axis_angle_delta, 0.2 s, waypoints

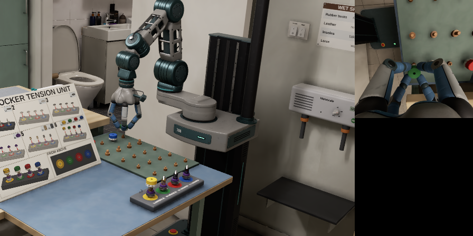R 318 -186 66, 0 0 -100, 65 -76 0, 27, tips 0 -22 157, 23 0 157, 0 24 158, -23 0 157. Base. Camera 1753 1059 722, -78 -54 -31, -59 80 9

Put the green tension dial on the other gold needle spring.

position: 0.8 0.6 2.0; rotation: 0.00 0.00 1.00 7.5; gripper: 1.2; thumb: 0.0 0.5 -0.2; index: -0.7 0.0 -0.3; middle: 0.0 -0.9 -0.3; ring: 0.7 0.0 -0.3
base: 0.0 0.0 0.0
